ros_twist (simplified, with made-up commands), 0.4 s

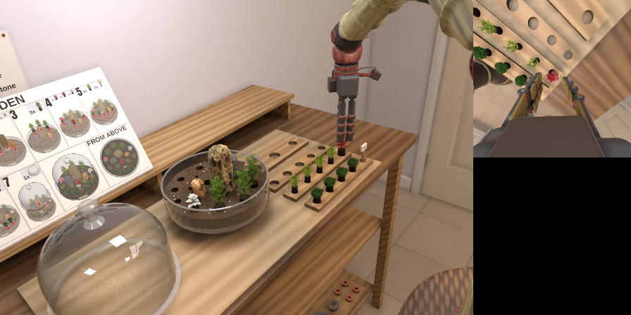R 376 -624 103, 0 1 -100, 37 -93 -1, 47. Camera 223 422 644, 38 -77 -51, -92 -39 -9

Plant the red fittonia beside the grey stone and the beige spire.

twist: {linear: {x: 0.000, y: -0.001, z: -0.069}, angular: {x: -0.03, y: -0.01, z: 0.00}}
gripper: {position: 0.047}
